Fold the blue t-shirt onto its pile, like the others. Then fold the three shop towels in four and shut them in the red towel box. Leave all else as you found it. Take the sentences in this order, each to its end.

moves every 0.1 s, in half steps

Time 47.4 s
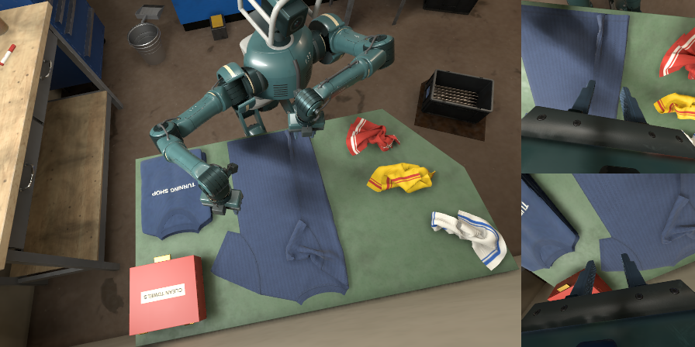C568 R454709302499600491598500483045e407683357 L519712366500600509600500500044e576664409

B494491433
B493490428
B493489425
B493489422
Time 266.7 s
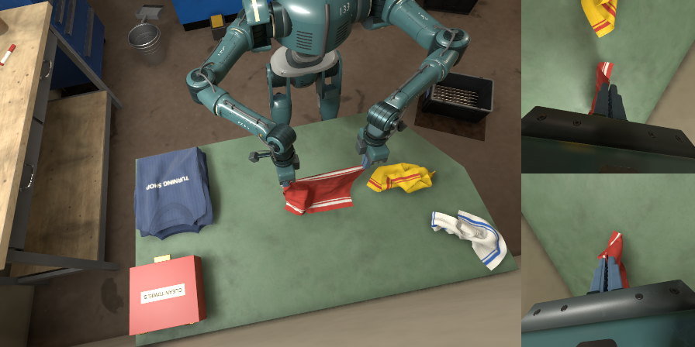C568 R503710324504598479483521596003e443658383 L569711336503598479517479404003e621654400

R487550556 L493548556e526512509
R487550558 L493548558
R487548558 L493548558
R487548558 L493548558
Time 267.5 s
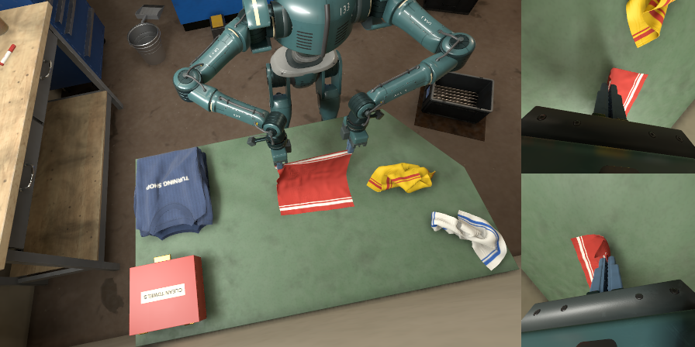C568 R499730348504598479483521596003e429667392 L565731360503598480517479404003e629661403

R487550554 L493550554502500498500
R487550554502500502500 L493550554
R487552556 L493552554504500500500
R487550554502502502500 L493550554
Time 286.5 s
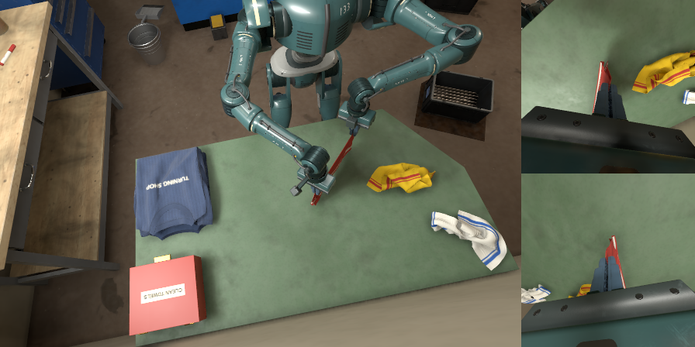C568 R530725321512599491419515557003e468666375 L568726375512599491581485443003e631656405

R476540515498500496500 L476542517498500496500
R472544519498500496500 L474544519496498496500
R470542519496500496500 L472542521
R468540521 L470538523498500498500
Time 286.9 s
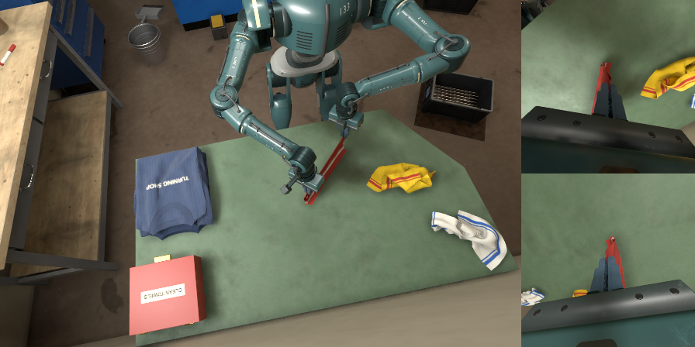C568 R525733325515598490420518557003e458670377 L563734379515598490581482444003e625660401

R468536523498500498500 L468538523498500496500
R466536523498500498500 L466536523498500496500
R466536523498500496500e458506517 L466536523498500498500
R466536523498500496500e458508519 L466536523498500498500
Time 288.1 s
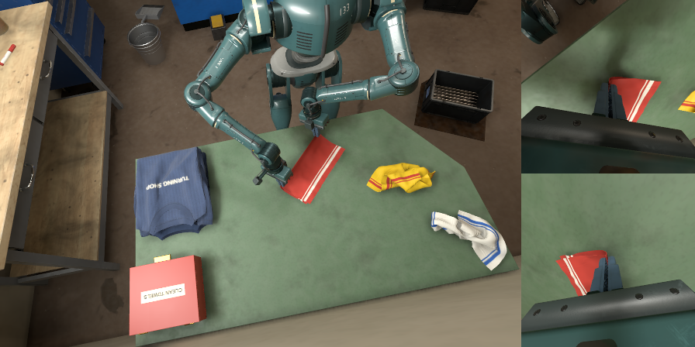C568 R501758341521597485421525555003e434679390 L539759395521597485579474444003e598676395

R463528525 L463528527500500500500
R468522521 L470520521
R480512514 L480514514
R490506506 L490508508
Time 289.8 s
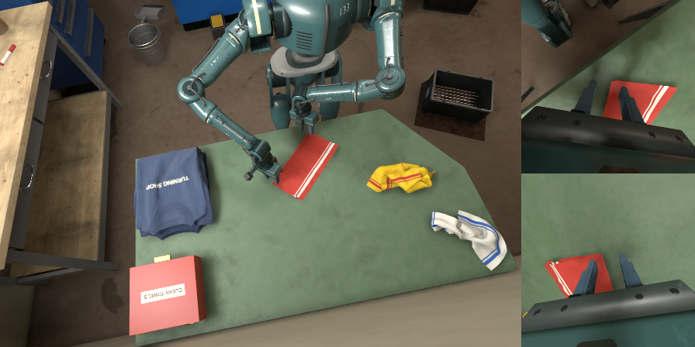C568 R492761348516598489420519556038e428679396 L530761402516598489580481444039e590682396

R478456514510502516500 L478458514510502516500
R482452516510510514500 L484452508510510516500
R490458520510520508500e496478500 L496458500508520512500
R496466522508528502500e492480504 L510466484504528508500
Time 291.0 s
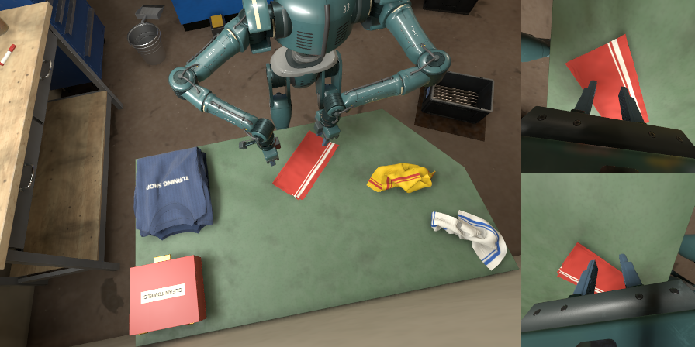C568 R491743362508600500468502595038e423671398 L542743380494600497533499406039e616670398

R512496520506536498500 L517496452500538506500
R516498518504536498500 L511500458502538504500
R520500518500536496500 L503500464502538504500
R522500518498538496500e498496500 L499500466500538504500
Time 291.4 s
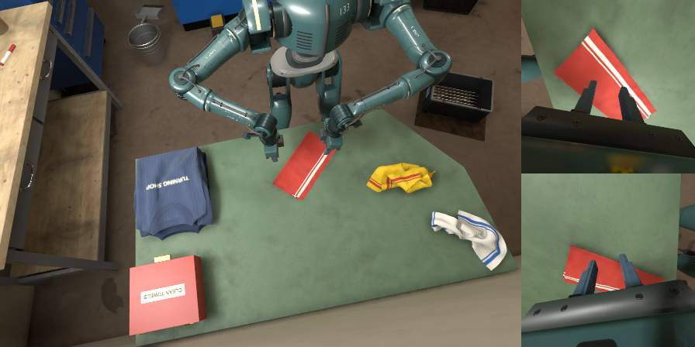C568 R495742367510599500499501600038e423672399 L545743369489599501501501400039e618671398

R524500517500538496500 L497500466500538504500
R528500515500536494500 L493500468500536504500
R532500515500536494500 L491500470500536504500
R534500515500536496500 L487498472500538504500e476500493
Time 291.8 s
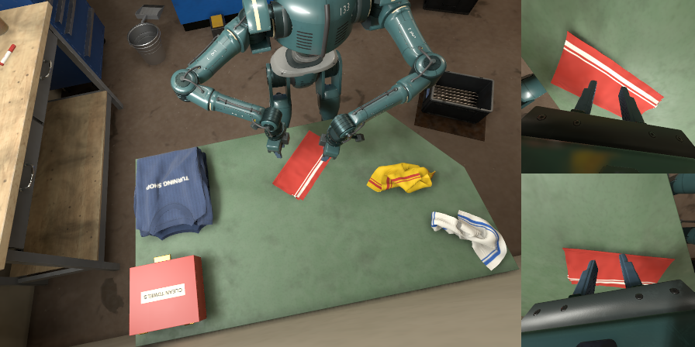C568 R501742370513599496524501597038e425672397 L544743363487599504477501403039e614673397

R536500515500538496500 L485498470500538504500
R538500515498538494500 L481500472500538504500
R538500513498536494500 L479500476502536504500
R532500511500528496500 L482500482500528504500
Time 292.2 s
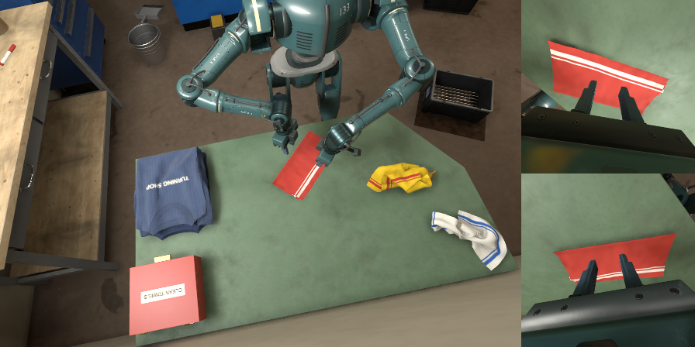C568 R510742374514599491552500585038e429675394 L539743357486599509448501415039e607674396

R520500508500520498500 L486500488500518502500
R510500504500510498500 L492500496500510500500
hold
hold
hold
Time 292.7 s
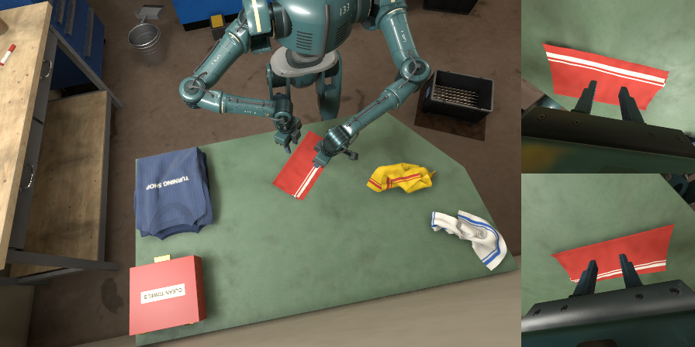C568 R512742374515598490558500582038e431676392 L538743356486599510442500418039e604674395

R500500500
hold
R502506500 L500506498
R506518498 L498518498500500502500
R510534498500500500504 L496532500500500502503
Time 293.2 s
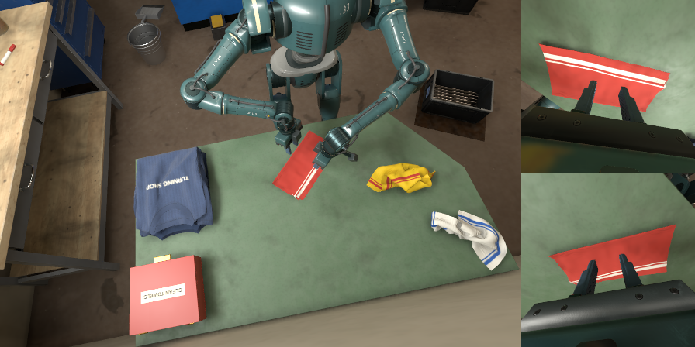C568 R512744374515598490557500582038e431677392 L538745356486598510442500418039e604676395

R512546496e516516492 L496544500
R512550496498500498500e516518494 L496548500502500502503
R510546496 L498546500
R506540498 L498542500
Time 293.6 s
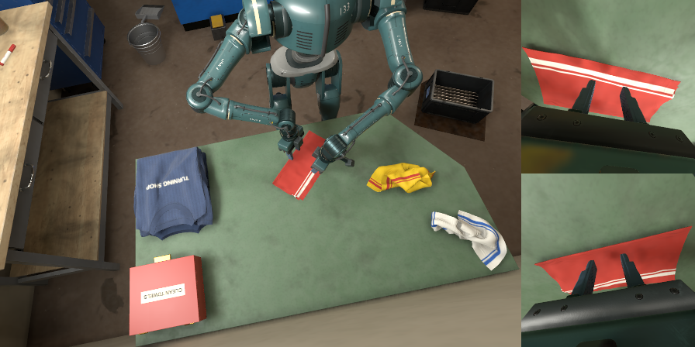C568 R515755373515598489558500582042e435681390 L537756356485598511442500418044e601681396

R502534500 L498536500
R500530500 L500530500
R500524500 L500526498
R500520500 L500520498
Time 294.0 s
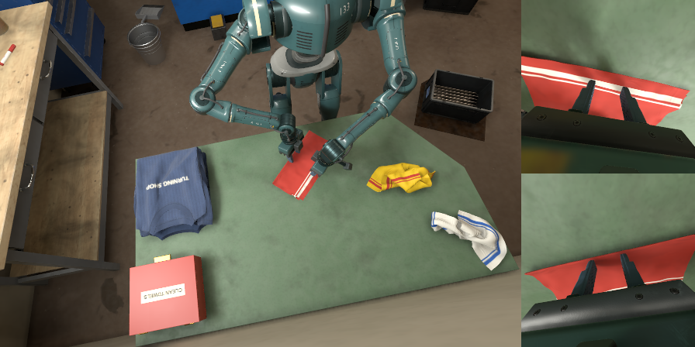C568 R515761373516598489558500582042e436685391 L537762356485598511442500418044e599685397

R500512500 L500512500
R500506500 L500506500
L500504500
hold
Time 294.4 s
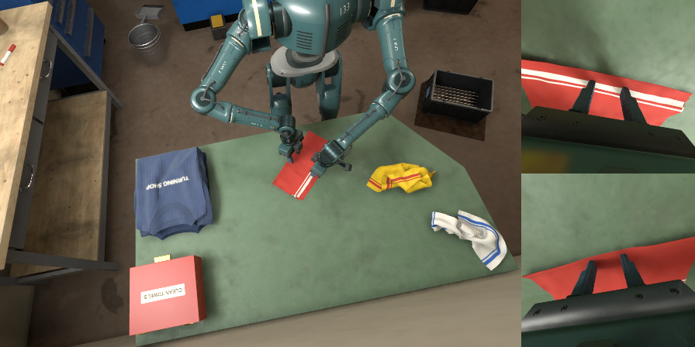C568 R515763373516598489558500582042e436686391 L537764356485598511442500418044e598686397

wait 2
R500502500 L500502500
R500506500 L500504500
L500504500
hold
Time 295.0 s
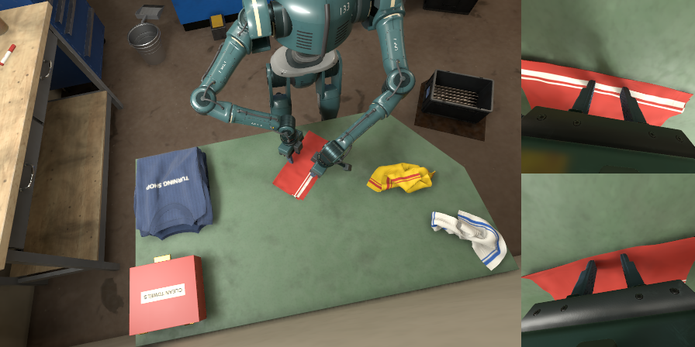C568 R515763373516598489558500582042e436686391 L537764356485598511442500418044e598687397

hold
L500504500
Le498496498
hold
L500506500
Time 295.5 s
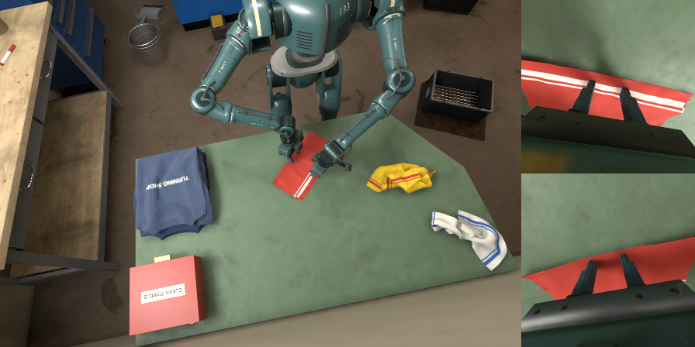C568 R515763373516598489558500582042e436686391 L537764356485598511442500418044e598686397

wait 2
R500504500500500500494 L500504500500500500492
hold
L500506500500500500492
hold
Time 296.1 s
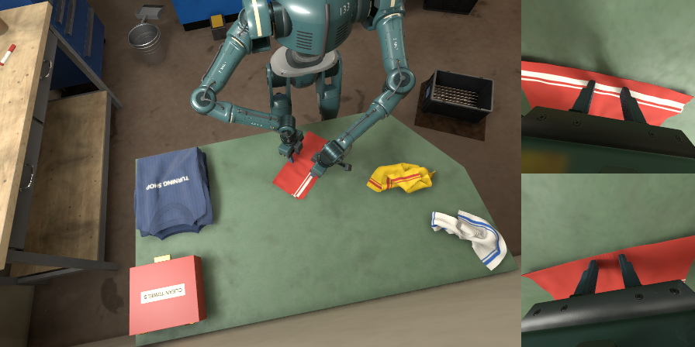C568 R515763373516598489558500582036e436686391 L537764356485598511442500418044e598686397

hold
hold
R498504500500500500493 L500504502502500500494
hold
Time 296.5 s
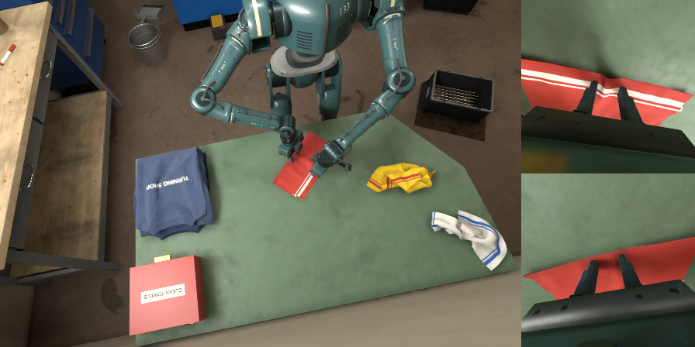C568 R515763373516598489558500582036e436686391 L537764356485598511442500418036e598686397

hold
hold
R500504500500500500495 L500506500500500500494
hold
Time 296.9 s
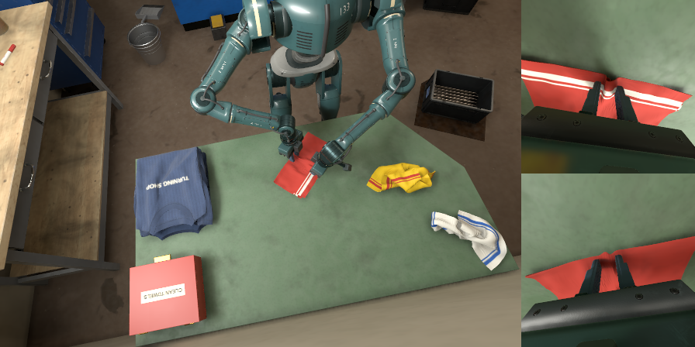C568 R515763373516598489557500582026e436686391 L537764356485598511442500418026e598686397

hold
hold
R498504500500500502492 L502504500500500500493
hold
hold
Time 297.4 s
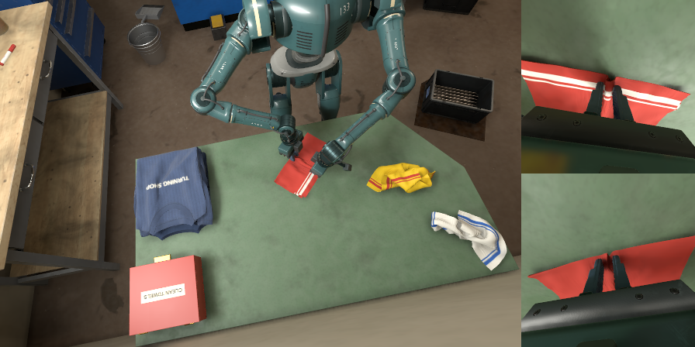C568 R515763373515598489557500582017e436686391 L537764356484598511442500418017e598686397

hold
R500506500500500500495 L500506500500500500494
hold
hold
R500506502502500500500
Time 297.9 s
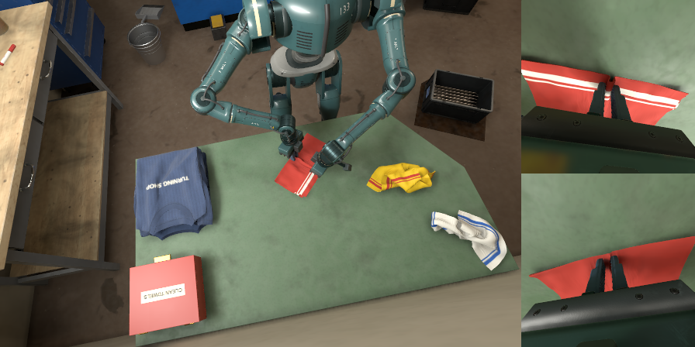C568 R515763373516598489557500582012e436686391 L537764356484598510442499418012e598686397

R500504502502500500494 L502504500502500500494
R500504500500500500494 L502504500502500500494
R500506500500500500500 L500506500500500500495
L500506500500500500495
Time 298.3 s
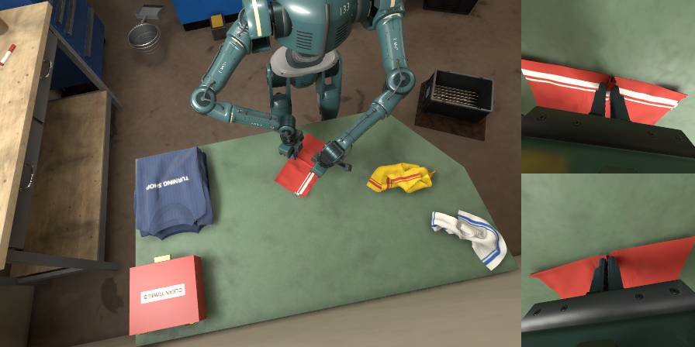C568 R515763373516598489557500582004e436686391 L537764356484598511443500418009e598686397

hold
hold
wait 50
R498496500 L502496502
R498484500 L502484502
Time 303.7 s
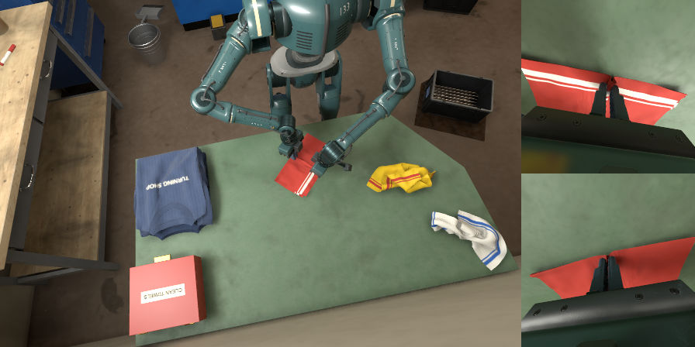C568 R515762373516598489557500582003e436686391 L537764356484598511443500418008e599686397

R500468498 L502466502
R498454496 L504452502
R498450496e490472498 L504448502
R498450498e490470498 L500448502
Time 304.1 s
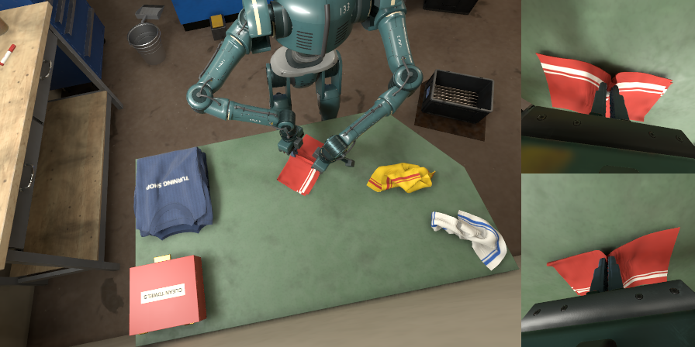C568 R515754372516598489557500582003e434681391 L538754356484598511443500418008e602681396

R498450498e494474498 L500448502500500498500
R498450498500498500500 L500448502500498498500e506466494
R500450498 L500450502e510466498
R498450498500498500500 L500450502
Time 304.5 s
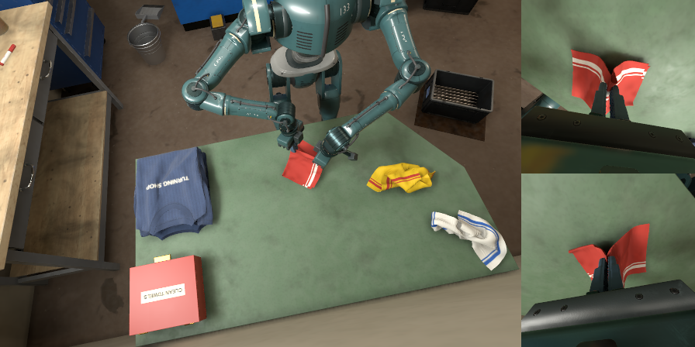C568 R515742372516598489557500582003e433676391 L537743356485598511444500417008e604674395

R498448498 L500450502500498500500
R498448500502498500500 L500450500
R498448500 L500450500500498500500
R498452498500498500500 L498452500
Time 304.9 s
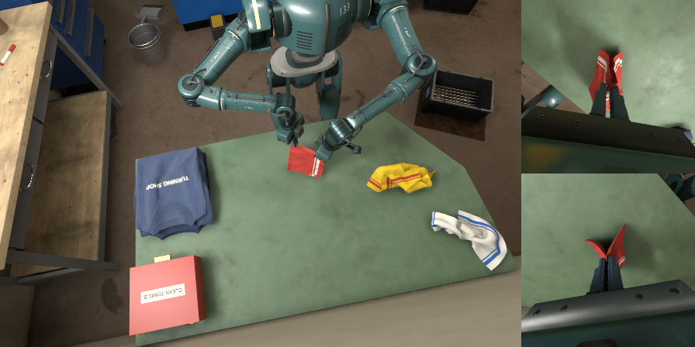C568 R514732372516598490555500583003e431671391 L537733357484598510444500417008e606669395

R500460498 L498462500
R500472500 L498472500
R500486500
L500498500
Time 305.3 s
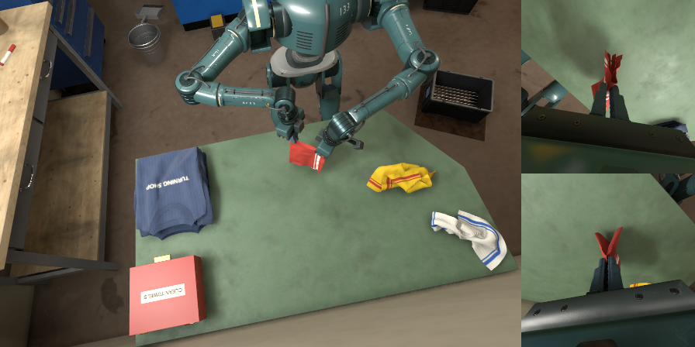C568 R514724372516598490555500584003e431668391 L537725356484598510445500417008e606666395

L500500500
L500500500500498500500
hold
hold
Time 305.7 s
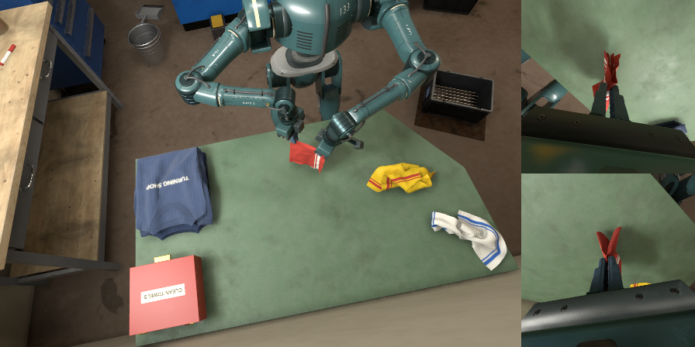C568 R514724372516598490555500584003e431668391 L537725356484598510446500416008e606666395

hold
hold
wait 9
R494500486498492500500 L498500490500494500500
R487500468498486502500 L494500480498486502500
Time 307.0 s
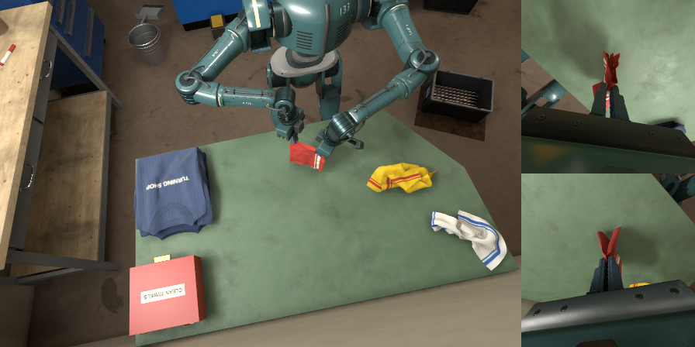C568 R513724371516598490553500585003e431668391 L537725356484598510447500415008e606666395

R477500449496478502500 L487500468496478502500e486496498
R471500435494470502500 L483500460494470502500e476492495
R464500433494466502500 L477500461494466502500
R461500435494466502500 L473500465494466502500
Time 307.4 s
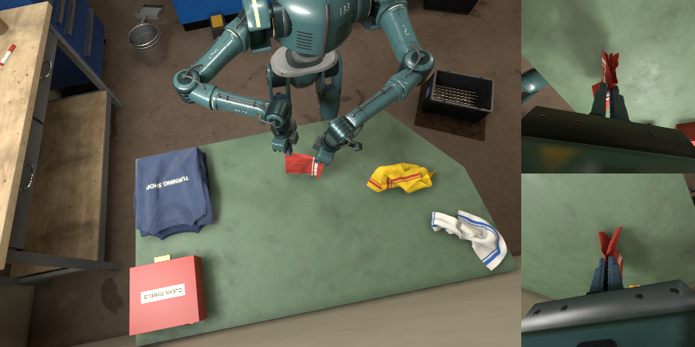C568 R508725358517598490534504594003e429668393 L533725348481598503466496406008e601665394

R459500439494466502500 L469500473492466502500
R455504445494466502500e490494508 L466502481492468502500
R449508445492468502500 L456506483494468500500
R441512443492468502500 L446510483494468500500
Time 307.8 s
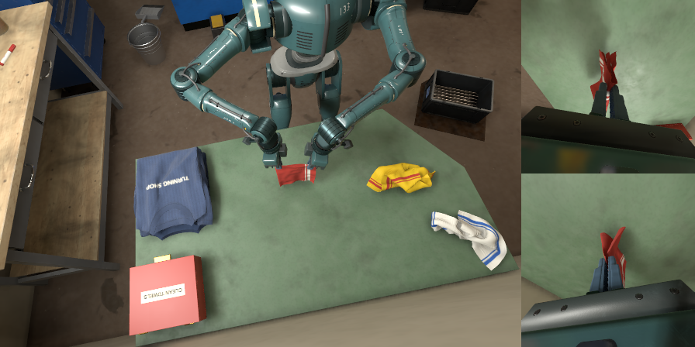C568 R498725345519598490509508599003e427668395 L525726343480598493491492401007e594665394

R441518449494468502500 L444516485494468500500
R449520459492470502500 L452520487492470500500
R468520479492474502500 L470522495492476500500
R482520500494482500500 L486522506494482498500
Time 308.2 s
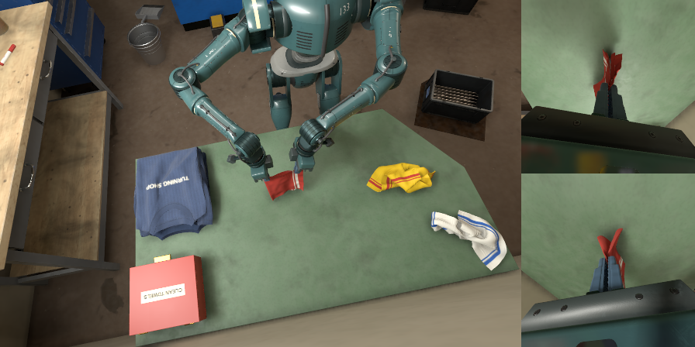C568 R488729336521597490487513598003e425670397 L515730340482597484513487402003e583667394

R489520524496492500500 L493522528496490498500e510496500
R489522546496498500500 L493524548496498498490e524492499
R489522558494500500500 L495524560e522492498
R489524562 L495526562498500498500e522500500
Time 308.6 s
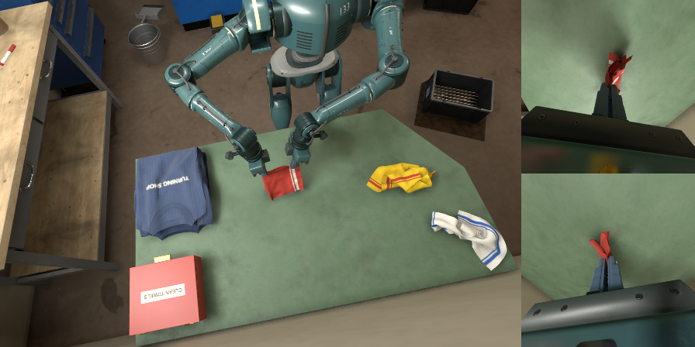C568 R485734345522597487483517597003e419670403 L512735349484597480517483403003e586666394

R489530558496500500500 L495530556496500498500e514502500
R489530550496500500500 L497532550
R489530548496500500500 L497532548498500498500
R491534548 L497536548496500498500
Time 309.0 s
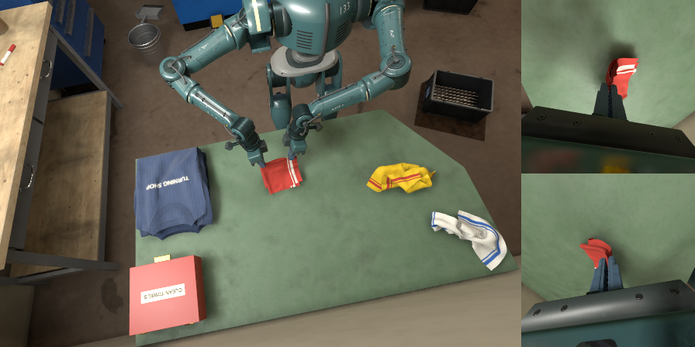C568 R484739355522596485483519597003e414671411 L510740359484596478517481403003e588667394

R491534548496500500500 L497534548496500498500
R491534548 L497534548496500498500
R491534548496502500500 L497536548
R489536546496502500500 L497536548498500498500
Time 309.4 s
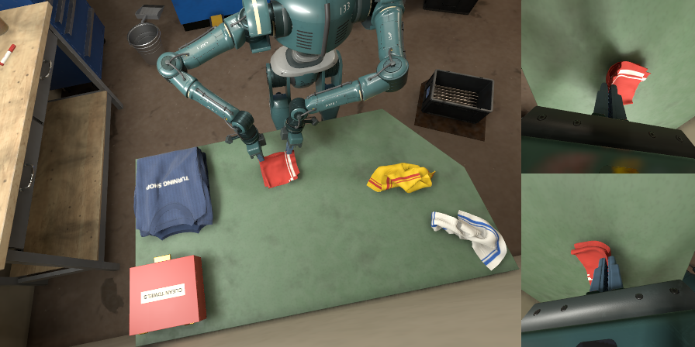C568 R482748366523596482483522596003e411672417 L508749371484595475517477404003e587670394

R491536548496500500500 L497536548498500498500
R491536548 L497536548496500498500e486512502
R491534548498500500500 L497536548e484510502
R489532546496502500500 L497532546498502498500
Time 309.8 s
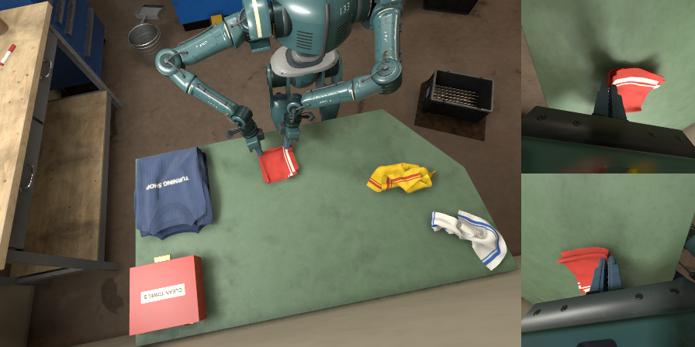C568 R480756376523595480483525595003e408673422 L506756381485595472517475405003e584673395

R491526544 L497528544
R493522540500500500500 L499524540e492532506
R493516530 L501518532500500498500e500534506
R494512522 L502512522e502524504
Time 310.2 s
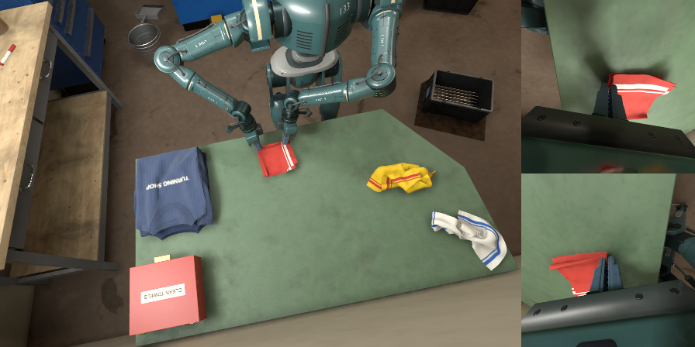C568 R479760384524595478483526595004e407672426 L505761389485595472517474405003e582679396

L504506512e502514502
R498502504 L504504506
hold
hold
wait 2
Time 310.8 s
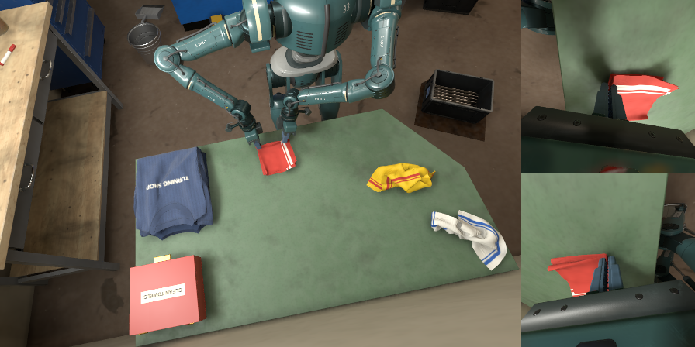C568 R478761386524595478483526595004e406672427 L505762390485595471517474405003e582681396

hold
R498502502502502502503 L504504504502500498510
R498502504502502502511 L504504506502500498512
R500500506504500500500 L504502508504500498500
R500498510504500500512 L502500508504500500511
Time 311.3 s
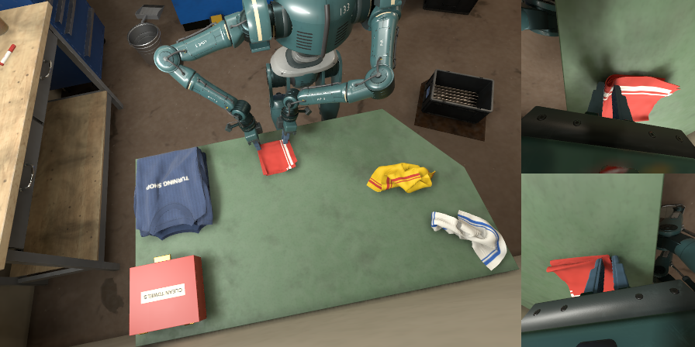C568 R478761387523595480483524595015e406672427 L505762391486595473517475405015e582681396

R500498510504500502500 L500500510504500502500
R500498512504500502512 L498498510504500500511
R500498510504500500500 L498498510504500500500
R498494510504500500505 L498494510506502500506
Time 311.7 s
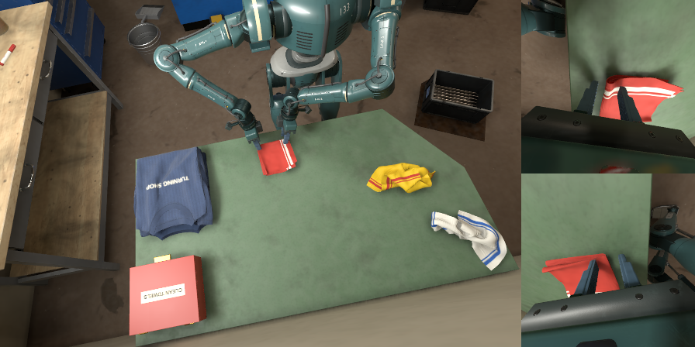C568 R478761389522596482483522596036e406672427 L505762393485596475517478404035e582681396

R494472510510502504500 L502472514512500502500
R490450510516502506500 L506450516518500500500
R490442504516500508500 L510442510518500498500
R492442496514500508500 L512442500514500496500
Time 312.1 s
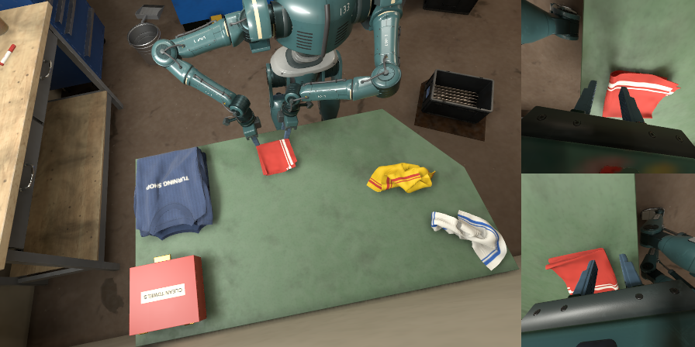C568 R476752391518598492483512598039e405669430 L506753396485598486517489402040e586678395

R496444480510502508500 L518446484512500496500
R497450466508502508500 L521450472512500496500
R499456450508500508500 L525454457510498494500e518468496
R501460442508500508500e519500450 L525460447510500494500
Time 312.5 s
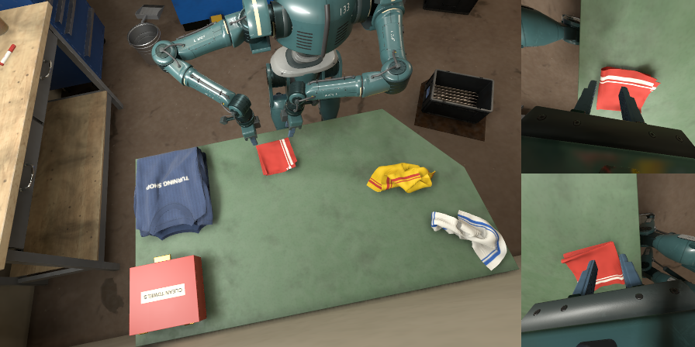C568 R475742386513599498483504598039e407669425 L510742391488599494517496402040e590671394

R503470448506500508500e517494454 L523470451508500496500
R503480460 L517482464504500498500
R502492480 L510492482502500498500
hold
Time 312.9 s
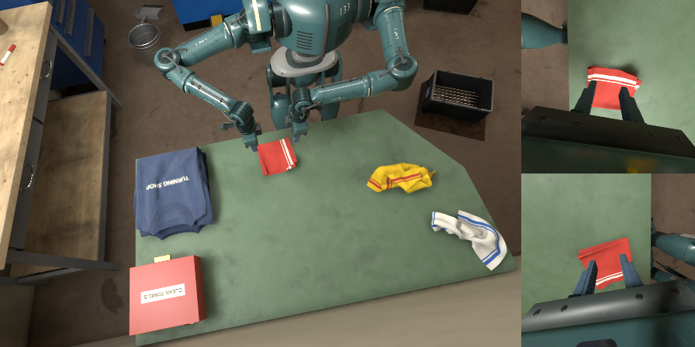C568 R475736375509600502482500598039e410669417 L514737382491600499517500401040e592669394

hold
R500500500
B500501500
B500505500
L500500500 B500512500
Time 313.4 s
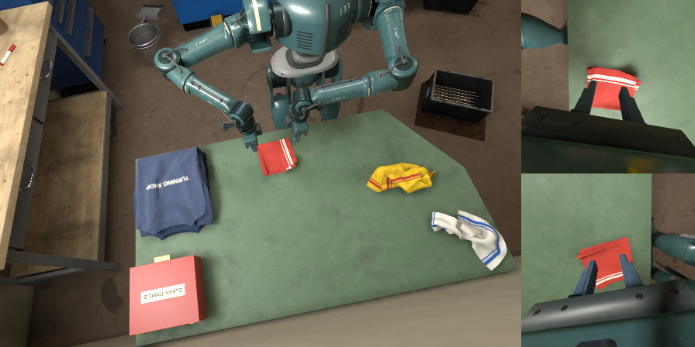C568 R475736375509600501482500598039e411669418 L515737382491600499517500401040e593669394

B500516500
B500515500
hold
hold
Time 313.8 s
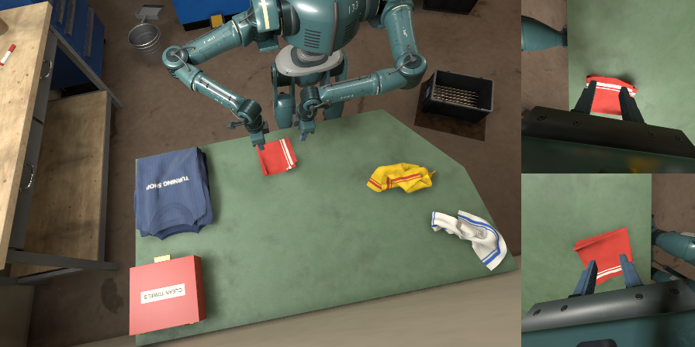C568 R482736376509600501482500598039e416669419 L521736383491600499517500401040e599669395

B500500500
B500502500
B500503500
B500504500
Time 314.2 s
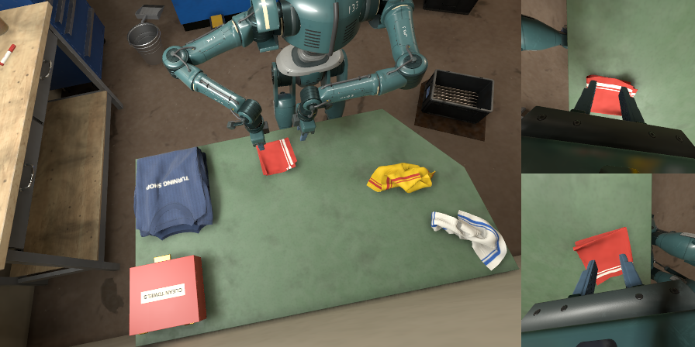C568 R482736376509600501482500598039e417669419 L522737383491600499517500401040e599669395

B500505500
B500506500
B500507500
B501507500
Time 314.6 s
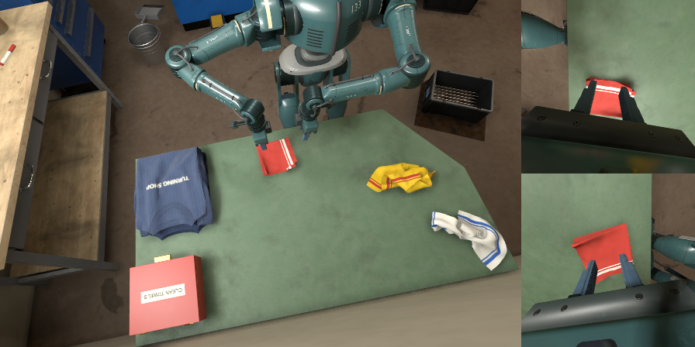C568 R485736377509600501482500598039e419669419 L524737384491600499517500401040e602669396

B501508500
B500508500
B500509500
B500509500
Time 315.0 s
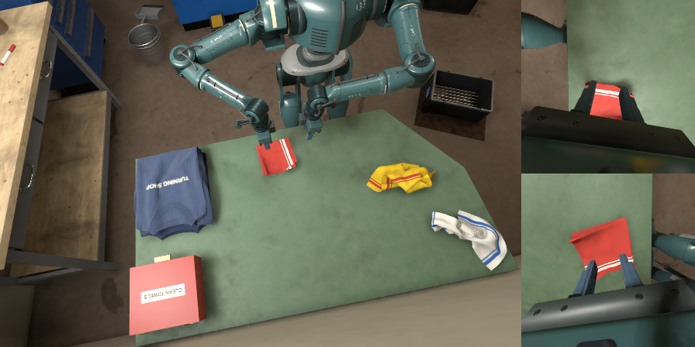C568 R488736377509600501482500598039e423669420 L527737384491600499517500401040e605669396

B500510500
B500510500
B500511500
B500511500
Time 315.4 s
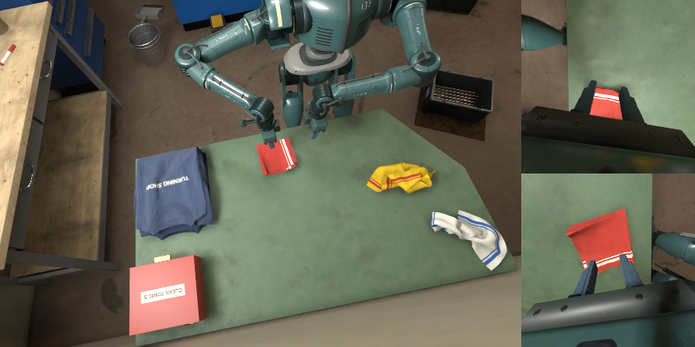C568 R493736378509600501482500598039e427669420 L532737385491600499517500401040e610669397

B500511500
B500510500
B500510500
B500510501
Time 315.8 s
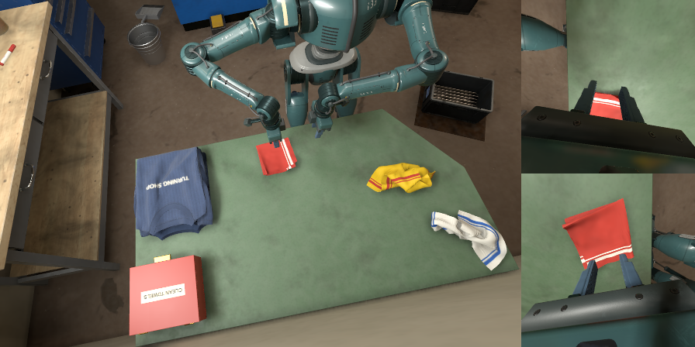C568 R497736379509600501482500598039e432669421 L536737386491600499517500401040e614669398

B500510501
B500510500
B500510499
B500509500
